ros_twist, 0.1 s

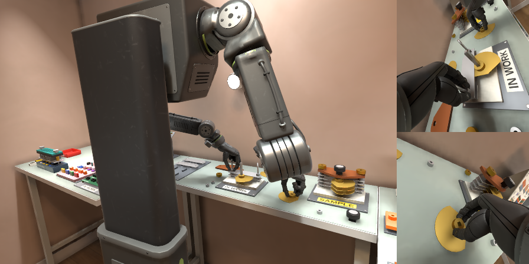R 338 -295 15, 0 0 -100, 60 -80 0, 19, tips 12 21 105, 20 52 106, 5 53 105, -9 34 54, -18 33 49. L 409 -43 54, 0 0 -100, -38 93 0, 6, tips 12 -30 104, 20 -49 105, 5 -49 105, -8 -36 47, -18 -35 43. Base. Camera -497 -403 425, 85 48 -20, 47 -88 -8

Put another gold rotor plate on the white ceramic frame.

right_twist: {linear: {x: 0.000, y: 0.000, z: 0.000}, angular: {x: 0.00, y: 0.00, z: 0.00}}
right_gripper: {position: 0.004}
right_thumb: {thumb_x: 0.000, thumb_y: 0.000, thumb_z: 0.000}
right_index: {index_x: 0.000, index_y: 0.000, index_z: 0.000}
right_middle: {middle_x: 0.000, middle_y: 0.000, middle_z: 0.000}
right_ring: {ring_x: 0.000, ring_y: 0.000, ring_z: -0.014}
right_little: {little_x: 0.000, little_y: 0.010, little_z: -0.014}
left_twist: {linear: {x: 0.000, y: 0.000, z: 0.000}, angular: {x: 0.00, y: 0.00, z: 0.00}}
left_gripper: {position: 0.000}
left_thumb: {thumb_x: 0.000, thumb_y: 0.000, thumb_z: 0.000}
left_index: {index_x: 0.000, index_y: 0.000, index_z: 0.000}
left_middle: {middle_x: 0.000, middle_y: 0.000, middle_z: 0.000}
left_ring: {ring_x: 0.000, ring_y: 0.000, ring_z: 0.000}
left_little: {little_x: 0.000, little_y: 0.000, little_z: 0.000}
cmd_vel: {linear: {x: 0.000, y: 0.000}, angular: {z: 0.00}}
